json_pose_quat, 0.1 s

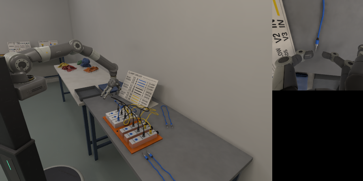R 716 -270 934, 0 0 -100, -86 50 0, 24, tips 0 -24 158, 30 125 157, 0 23 160, -30 125 157. Base. Camera -526 -967 1619, 86 32 -41, 36 -93 3
{"arm": {"position": [0.716, -0.270, 0.934], "rotation": [0.000, -0.498, 0.867, -0.001], "gripper": 0.024, "thumb": [0.000, -0.024, 0.158], "index": [0.030, 0.125, 0.157], "middle": [0.000, 0.023, 0.160], "ring": [-0.030, 0.125, 0.157]}, "base": [0.000, 0.000, 0.000]}

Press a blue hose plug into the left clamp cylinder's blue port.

{"arm": {"position": [0.710, -0.280, 0.920], "rotation": [-0.003, -0.479, 0.878, 0.004], "thumb": [0.000, -0.025, 0.158], "index": [0.030, 0.124, 0.157], "middle": [0.000, 0.024, 0.160]}}
